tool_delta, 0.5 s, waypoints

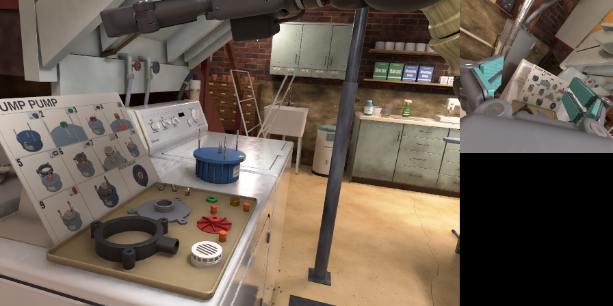R -89 -67 345, -89 12 44, 39 -30 87, 112. Camera 342, 2 24 97, 100 -7 0

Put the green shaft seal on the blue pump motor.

R387464515
